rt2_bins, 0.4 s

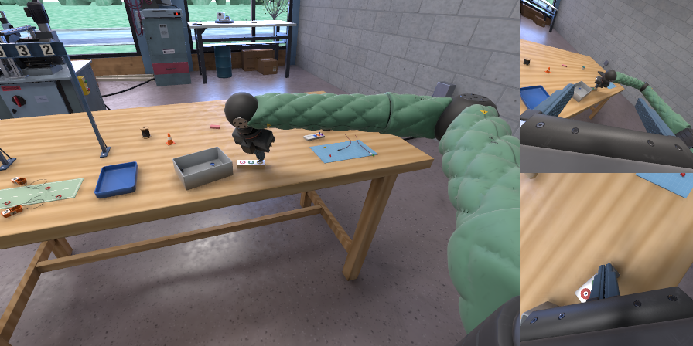R 751 -350 37, 27 -39 -88, -82 -57 0, 0. L 594 181 328, 37 -92 -11, -86 -38 35, 110. Camera 139 -40 448, 73 -37 -57, -45 -89 0

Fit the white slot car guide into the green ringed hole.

0 132 137 137 128 128 128 255 128 128 128 128 128 128 0
